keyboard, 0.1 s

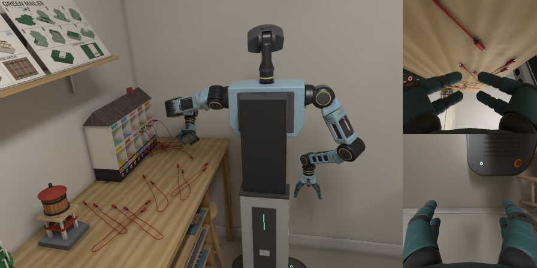R 511 1022 1561, 0 100 0, -96 0 27, 112, tips 19 -66 131, 19 66 131, -19 66 131, -19 -66 131. L -150 754 1765, -18 74 -64, 96 0 -27, 21, tips 19 19 109, 19 -19 109, -19 -19 109, -19 19 109. Base. Camera 1681, -3 36 93, 100 8 0

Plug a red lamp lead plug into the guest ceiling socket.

L> d2 f5 s2 k1 q3
